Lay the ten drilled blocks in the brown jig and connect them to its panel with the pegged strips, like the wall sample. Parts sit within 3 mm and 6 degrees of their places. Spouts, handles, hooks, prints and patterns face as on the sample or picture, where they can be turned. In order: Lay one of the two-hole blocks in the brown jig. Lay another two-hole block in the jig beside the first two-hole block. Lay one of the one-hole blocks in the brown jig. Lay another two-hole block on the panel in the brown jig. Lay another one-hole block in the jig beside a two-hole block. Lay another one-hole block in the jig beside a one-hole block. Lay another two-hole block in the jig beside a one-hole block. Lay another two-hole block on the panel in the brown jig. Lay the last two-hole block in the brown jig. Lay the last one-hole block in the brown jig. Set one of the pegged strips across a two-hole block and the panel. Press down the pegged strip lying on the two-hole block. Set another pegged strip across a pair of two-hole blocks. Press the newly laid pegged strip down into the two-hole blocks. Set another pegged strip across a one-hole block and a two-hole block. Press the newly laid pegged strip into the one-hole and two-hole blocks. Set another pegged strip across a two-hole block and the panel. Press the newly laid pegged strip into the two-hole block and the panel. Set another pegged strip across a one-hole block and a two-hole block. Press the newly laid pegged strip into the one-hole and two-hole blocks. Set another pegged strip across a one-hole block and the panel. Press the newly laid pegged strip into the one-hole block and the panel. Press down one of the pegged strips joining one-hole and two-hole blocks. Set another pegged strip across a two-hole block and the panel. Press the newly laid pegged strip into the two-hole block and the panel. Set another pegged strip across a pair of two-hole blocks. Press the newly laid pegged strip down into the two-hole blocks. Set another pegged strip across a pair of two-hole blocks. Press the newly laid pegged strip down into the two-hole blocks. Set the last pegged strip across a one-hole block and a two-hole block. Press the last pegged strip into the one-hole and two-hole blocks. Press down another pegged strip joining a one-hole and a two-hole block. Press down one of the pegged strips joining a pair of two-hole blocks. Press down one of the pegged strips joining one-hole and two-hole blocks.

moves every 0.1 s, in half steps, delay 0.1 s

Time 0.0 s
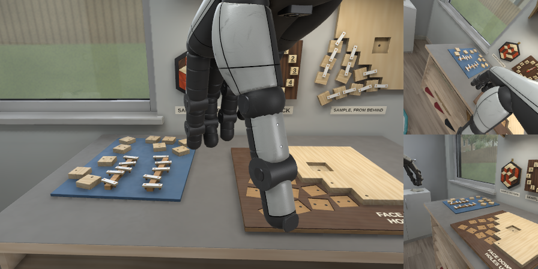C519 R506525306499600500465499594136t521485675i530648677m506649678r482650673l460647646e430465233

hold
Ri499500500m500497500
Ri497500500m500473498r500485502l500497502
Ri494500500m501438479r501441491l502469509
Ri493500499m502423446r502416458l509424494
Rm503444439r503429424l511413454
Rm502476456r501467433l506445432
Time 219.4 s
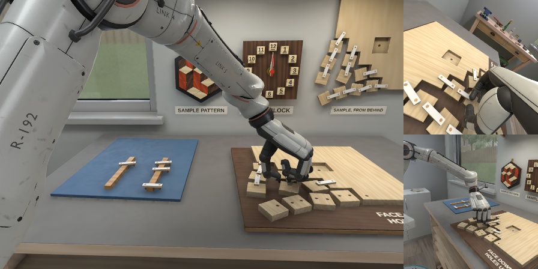C519 R556587404496600503598505481004t524549655i525586660m509562605r486557593l470556585e470481325

R471476508502488501500i500500498
R448484515500478500500i501497497
R427492522500468500500i501497497
R417496524502464501500
R419496523502464501500
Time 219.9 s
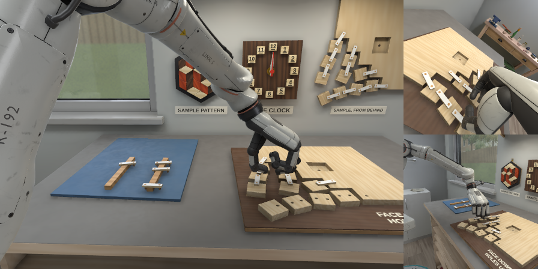C519 R544583408495600502600505500006t524547655i525587657m509562605r486557593l470556585e463476320

R419498523503462500500
R415498525503462500500
R417498524502464501500
R417498524502462501500
R419498523503462502500
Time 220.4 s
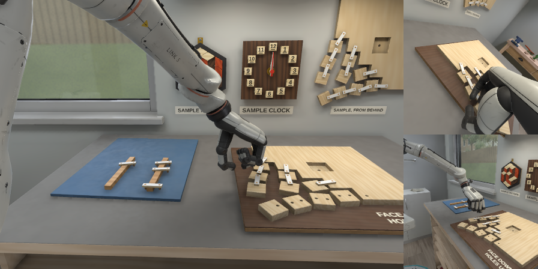C519 R522583414495600501594504534006t524547655i525587657m509562605r486557593l470556585e455471314

R417498524503462502500
R417498524502462501500
R417500524502464501500
R417500524503464502500
R420498524503464502500
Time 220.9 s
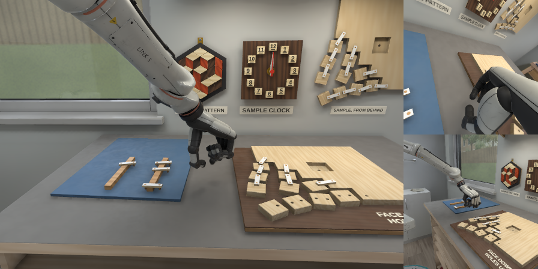C519 R502583421495600500578503562006t524547655i525587657m509562605r486557593l470556585e450469310

R417498524502462501500
R417498524502462501500
R417500524502462501500
R419500526503464502500
R419498526503464502500
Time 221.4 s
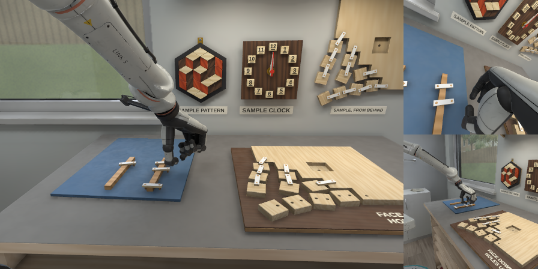C519 R477583428496600500549502587006t524547655i525587657m509562605r486557593l470556585e447469309

R417498524502462501500
R417500524502462501500
R417500524502464501500
R417500524502462501500
R417500524503462502500
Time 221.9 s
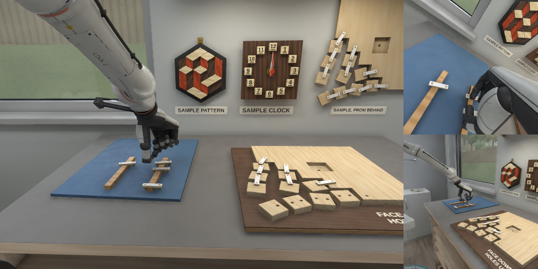C519 R456583435498600499517501599006t524547655i525587657m509562605r486557593l470556585e444470312

R419504526503464502500
R423506524503466500500
R444514517502474501500
R464516510503482502500
R483512505502490504500
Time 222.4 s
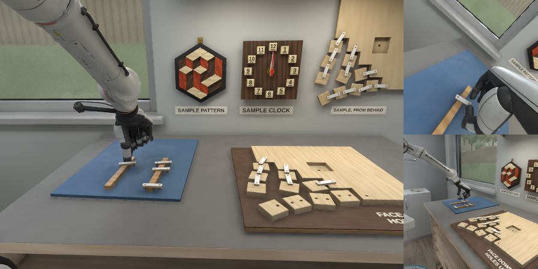C519 R437585441499600500487500599006t524547655i525587657m509562605r486557593l470556585e443472318

hold
hold
hold
R501500498500500500500
hold
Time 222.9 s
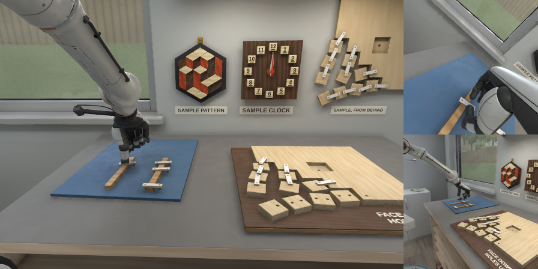C519 R436586441498600501484499599006t524547655i525587657m509562605r486557593l470556585e443472319

R500506503
R499510507500502500500
R499514507
R500514503
R500510500
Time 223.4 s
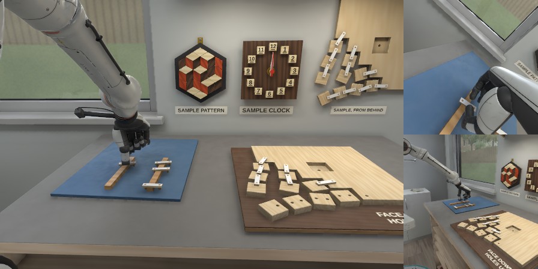C519 R436589443498600500485500599006t524547655i525587657m509562605r486557593l470556585e443473322

R501506498
hold
hold
hold
R500498497t500502500i500497500
Rt500504500i500495500
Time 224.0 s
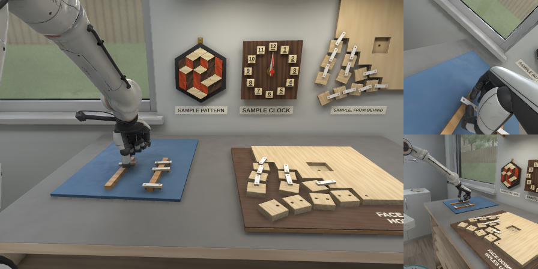C519 R436591443498600500485499599006t524547655i525587657m509562605r486557593l470556585e443474322

Rt500504500i500495500
Rt500504500i501494500
Rt500503500i501494500
Rt500503500i501494500
Rt500500499i500499499
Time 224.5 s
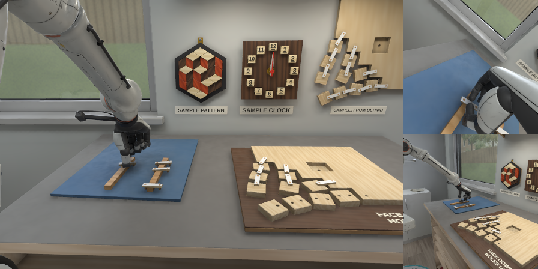C519 R436591443498600500485499599000t524551655i526580658m509562605r486557593l470556585e443474322

Rt500502498i500497497m500500499r500500499l500500499
Rt501505497i501495496m500499495r500500496l500500496
Rt501506497i501494497l501500496
Rt501507497m500500495r500500496l501501496
Ri501494497m500500495r500500496l501501496
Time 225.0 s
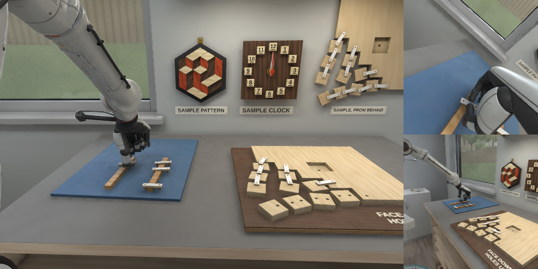C519 R436591443498600500485499599000t524550655i526579657m509561601r486557590l470556582e443474322

Rr500501496
Rm500500496r500501496l500501497
Rm500500496r500501496l500501497
hold
Rm500500496r500501496l500501497
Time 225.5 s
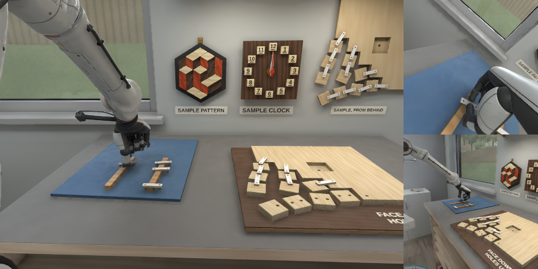C519 R436591443498600500485499599000t524550655i526579657m509561594r486558584l470558576e443474322

hold
R502498497m500501497r499502498l500501497
hold
Rm500502499r499502499
hold
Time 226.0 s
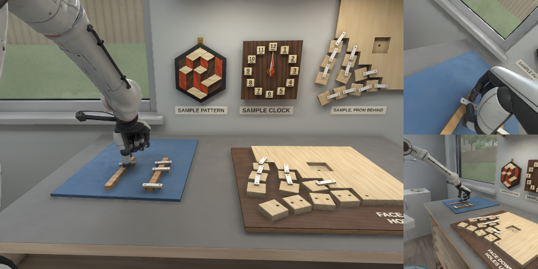C519 R436591443498600500485499599000t524550655i526579657m509562590r486559580l469559572e443474322

hold
R501480498
R507462495
R533450487500502500500
R563452478499504502500
R586466471499506502500
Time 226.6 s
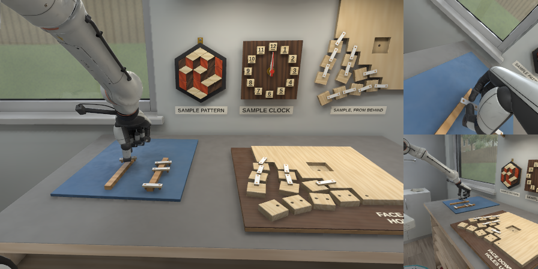C519 R440583441498600501486499599000t524550655i526579657m509563590r486560580l469559572e444471317

R597482467497506500500
R604494465498506499500
R601498465498506499500
R605500463497506500500
R604498465497506500500
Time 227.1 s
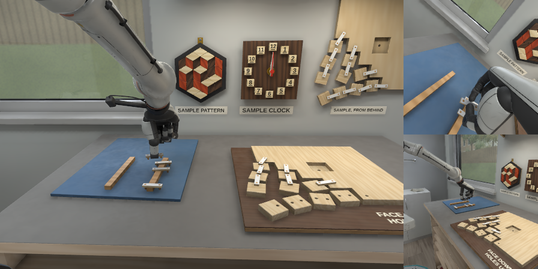C519 R464580433497600500491500600000t524550655i526579657m509563590r486560580l469559572e449470312

R601500465498506499500
R601500465498506499500
R604500465498506499500
R604500465498506499500
R602500463498506499500
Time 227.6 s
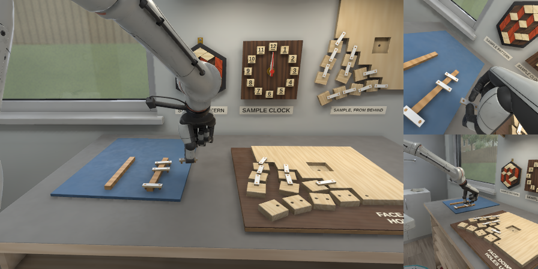C519 R492579425497600500496500600000t524550655i526579657m509563590r486560580l469559572e456470311

R601498465498506499500
R598498465497506498500
R600500466497506498500
R604500465498506499500
R598500465498506499500
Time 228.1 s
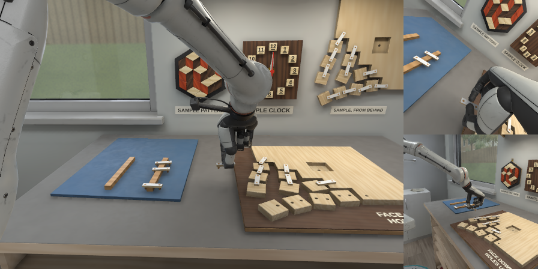C519 R523580414497600498502502600000t524550655i526579657m509563590r486560580l469559572e467474312

R600498464498506499500
R598498465498506499500
R601498465498506499500
R600498466498506499500
R600498466498506499500
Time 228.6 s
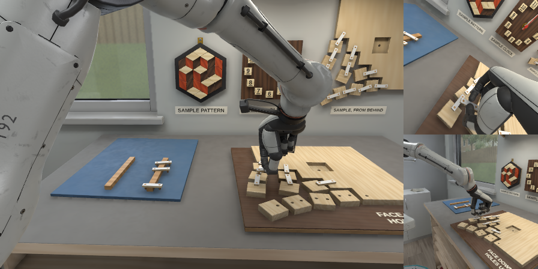C519 R551580405496600497507503600000t524550655i526579657m509563590r486560580l469559572e481480314

R598498465498506499500
R600498464500508497500
R600500466500508497500
R599500468498506499500
R597500467498506499500
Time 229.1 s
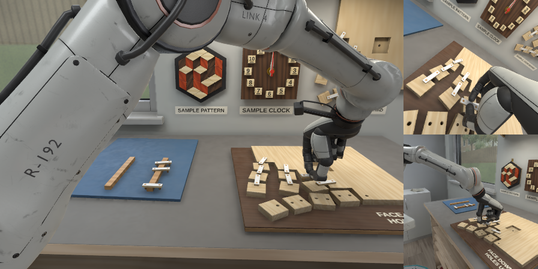C519 R578580396496600497513504599000t524550655i526579657m509563590r486560580l469559572e497492315

R591502467500506497500
R582506470500504497500
R559514480501504498500
R533518490
R511510496500502497500
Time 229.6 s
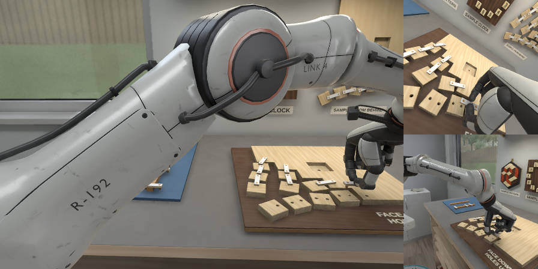C519 R599581389496600496517504598000t524550655i526579657m509563590r486560580l469559572e508504315

hold
R497498500
hold
hold
R497506500
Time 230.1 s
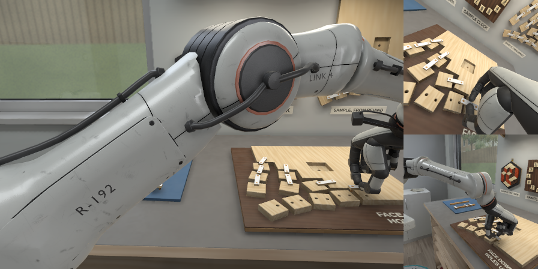C519 R601583389497600496518504598000t524550655i526579657m509563590r486560580l469559572e509506315

R496514502
R497514500
R497510500
R498508499
R498508499
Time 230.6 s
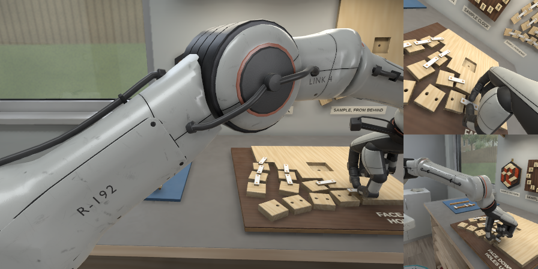C519 R600586389497600496518504598000t524550655i526579657m509563590r486560580l469559572e509506315

hold
hold
Rt500504498i500497499
Rt500500499i500499500
Rt500499500i500501500
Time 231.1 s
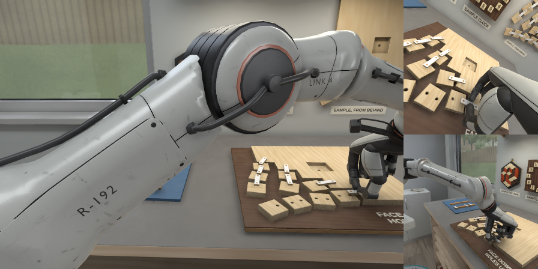C519 R601587389497600496518504598000t524550655i526579657m509563590r486560580l469559572e509506315

Rt500498500i500502500
Rt500497501i500503500
Rt500497500i500503500
R497498500t500499500i499504500m500499505r500498503l500499502
Rt500501500m500499508r500498509l501497508
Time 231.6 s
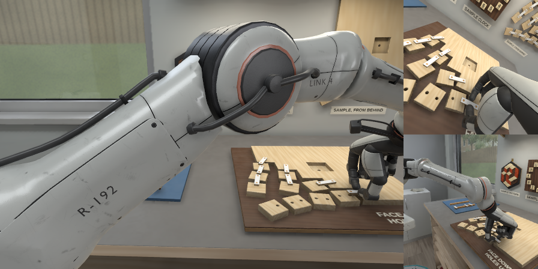C519 R601587389497600496518504598004t524547655i526583657m509563591r486560580l469559572e509506315

Rm500500508r500498508l500499506
Rm500502506l500499503
R498492499m499501505r500500503l501498504
R501484496r500500503l502498504
R510482485m500500503r500500503l501498504
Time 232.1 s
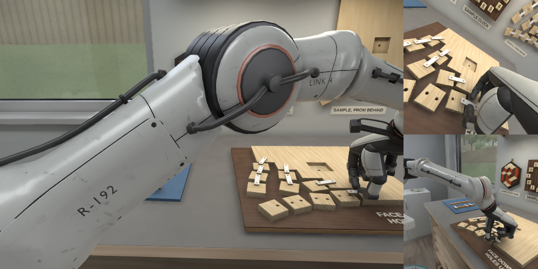C519 R601586389497600496518504598004t524548655i525586657m509563601r486558590l470555581e509506315

R525488468m500500503r500500503l500500503
R525500468r500500503
R512508481m500499502
R500514497m500499502
R496518499
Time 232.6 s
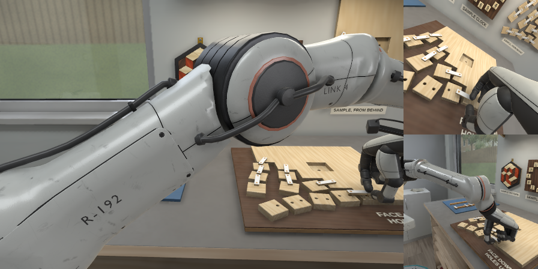C519 R605586384497600497518504598004t524548655i525585657m509562604r486558594l469555584e512509313

R497524498
R498524496
R497528495
hold
R497516495i499502504
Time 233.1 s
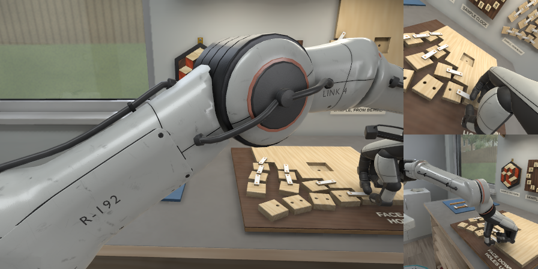C519 R605588384497600498518502598002t524549655i526583654m509562605r486558594l469555584e512509313

R498504496
R495488496
R491476498i499503504
R473472502
R448482505i500500499
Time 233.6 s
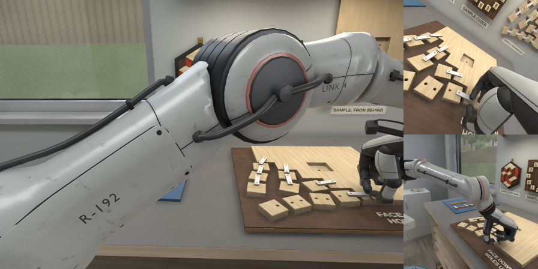C519 R603584384496600497518504598004t524549655i525586659m509562605r486558594l469555584e510506313

R446498504i500499498
R466508501
R487516500i500499499
R496522499
R497524498
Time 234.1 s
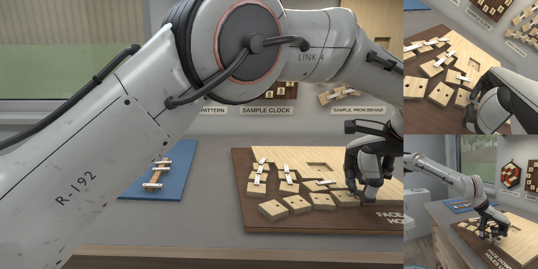C519 R595587385497600496518504598003t524548655i525585657m509562605r486558594l469555584e504498312

R498522496
R497524495
hold
Ri499502504
hold
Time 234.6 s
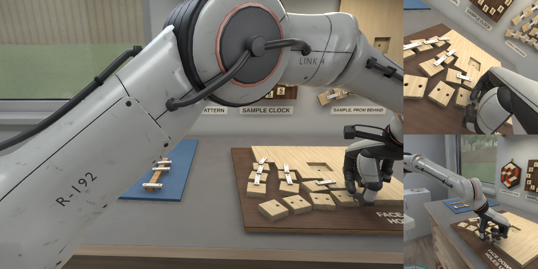C519 R596588385497600498518503598003t524549655i526584654m509562605r486558594l469555584e505499312

hold
R497510495i499503505
R497498495
R497488498
R496478499t500498500i499504503
R483474505i499504501
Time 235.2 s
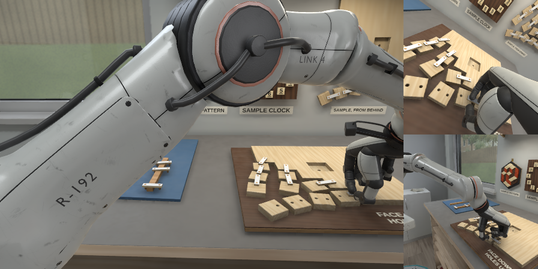C519 R595586384496600497518504598004t524549655i525586659m509562605r486558594l469555584e505499312

R469474511i500500498
R438484520500498500500
R413492531500494500500i500498498
R399496535501494498500i500499499
R395496537501494498500
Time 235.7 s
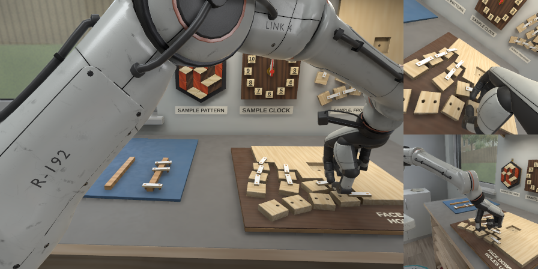C519 R578582391498600497515503599006t524547655i525587657m509562605r486558594l469555584e493487312

R393498536502494501500
R395498537500494503500
R393498536502494501500
R393498536502494501500
R393498536502494501500
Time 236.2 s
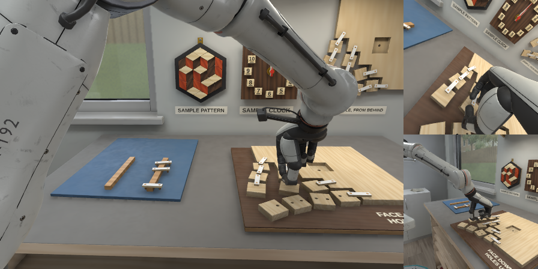C519 R549582401498600498510502599006t524547655i525587657m509562605r486558594l469555584e477477311

R395498537502494501500
R393498536502494501500
R393498536502494501500
R393498536502494501500
R396498535502494501500
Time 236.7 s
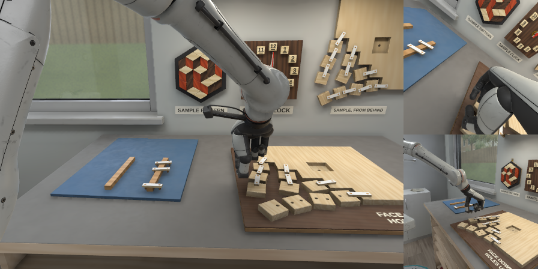C519 R524582410498600499506501600006t524547655i525587657m509562605r486558594l469555584e466473310

R393498536502494501500
R396498535502494501500
R394498534502494501500
R396498535502494501500
R392498537502494501500
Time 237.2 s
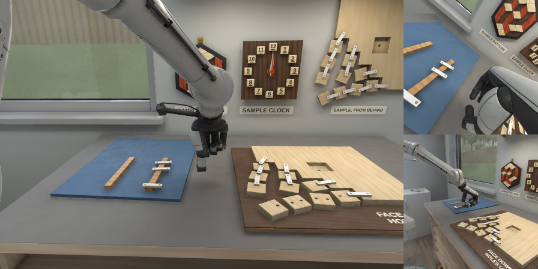C519 R492582420498600499500501600006t524547655i525587657m509562605r486558594l469555584e454470309

R396500535503494500500
R400504534504494501500
R414508529503494502500
R436516521
R464520510502498501500
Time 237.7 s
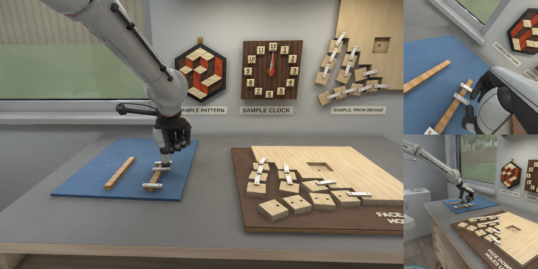C519 R468584429498600500495500600006t524547655i525587657m509562605r486558594l469555584e449469311

R485514503
hold
hold
R501498498
R500500500
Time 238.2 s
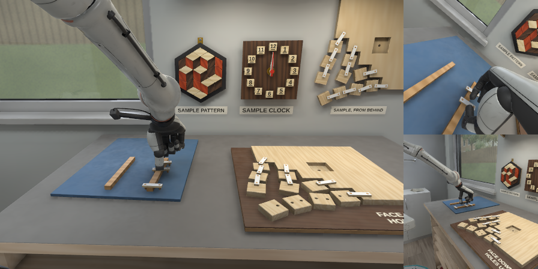C519 R466586430498600501494499600006t524547655i525587657m509562605r486558594l469555584e449470312

R501504506
R501510508
R501514508
R500514503
R500510500
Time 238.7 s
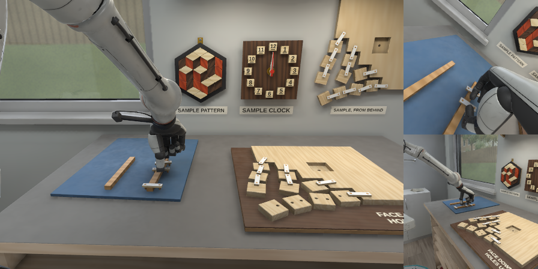C519 R466589431498600500494500600006t524547655i525587657m509562605r486558594l469555584e450471314

hold
R500502497
R500500497
hold
Rt500503500i500497500
Rt500505500i501494500
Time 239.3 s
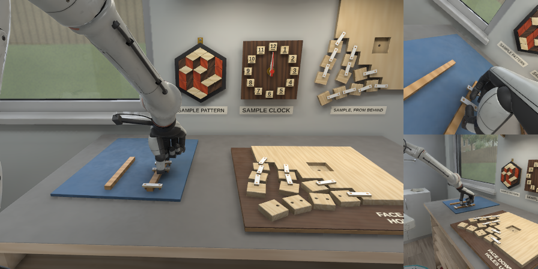C519 R466590431498600501494499600006t524547655i525587657m509562605r486558594l469555584e450471315

hold
Rt500504500i501494500
Rt500503500i501494500
Rt500503500i500498500
Rt500500498i500498498r500500499
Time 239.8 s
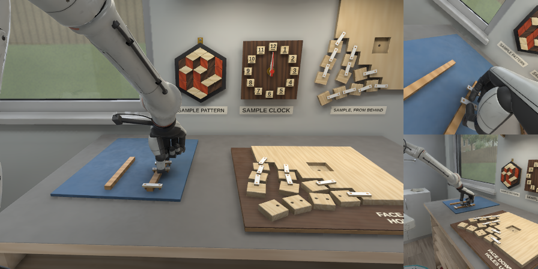C519 R466590431498600501494499600000t524551656i526580658m509562605r486558594l469555584e450471315

Rt501503497i501496496m500500497r500500497l501501497
Rt501505497i501494496m500500495r500500496l501501496
Rt501506497r500500496
Rt501507497i501494497m500500495r500500496l501501496
Rm500500496r500500496
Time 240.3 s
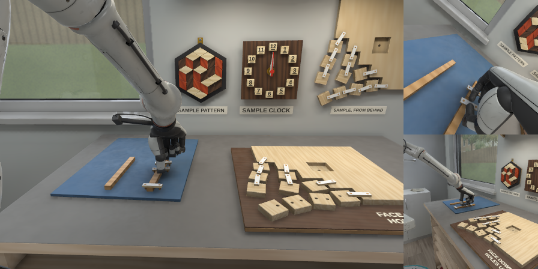C519 R466590431498600501494499600000t524551655i526579657m509562600r486558589l470556580e450471315

Rm500500496r500501496l501501497
R500496500m500500496r500501496l500501497
R501480498m500500496r500501496l500501497
R507464495m500500496r500501496l500501497
R531452486500498500500m500500496r500501496l500501497
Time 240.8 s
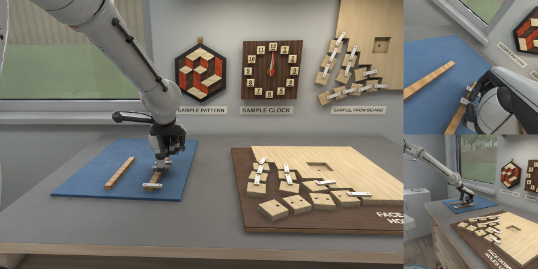C519 R467588431498600501494499600000t524551655i526579657m509562594r486559583l470558575e450471314

R558452477
R584464467497496500500m500501497r499502498l500501498
R594482461
R599494461497496498500
R602500460497496498500
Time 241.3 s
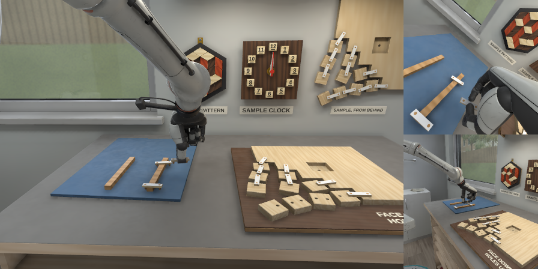C519 R488579423499600500491500600000t524551655i526579657m509563589r486561580l469559572e454470309

R602500460496496499500
R602500460496496499500
R599500461497496498500
R598500460498496499500
R598500460497496498500
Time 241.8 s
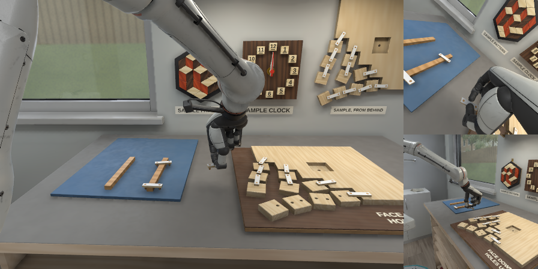C519 R516579413499600498487502599000t524551655i526579657m509563589r486561580l469559572e464472311

R599500461497496498500
R598498462497496498500
R599498461497496498500
R598498460497496498500
R598500460498496499500
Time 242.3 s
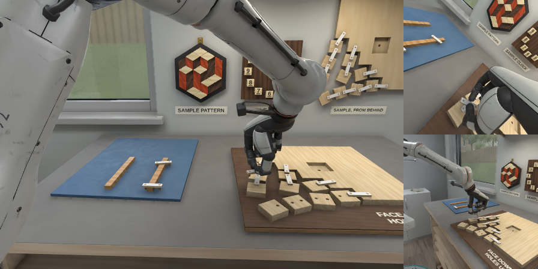C519 R540579404500600496483504598000t524551655i526579657m509563589r486561580l469559572e475477313

R596500461498496499500
R599500461497496498500
R595498463497496498500
R595500463497496498500
R588504465
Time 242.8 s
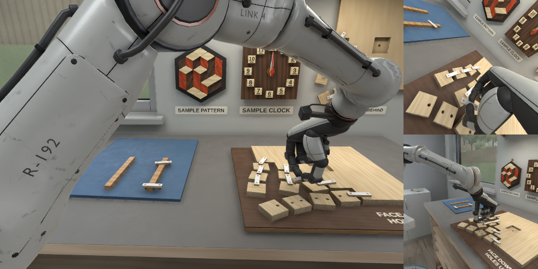C519 R570579392502600494478506597000t524551655i526579657m509563589r486561580l469559572e494490315

R577508469498498499500
R557512476498498499500
R533518487498498499500
R511512496
hold
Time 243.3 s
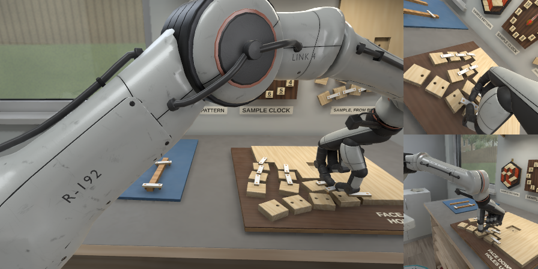C519 R584583387501600493477507597000t524551655i526579657m509563589r486561580l469559572e504500315

hold
Ri500495498m500501500r500501499
hold
hold
R497498500
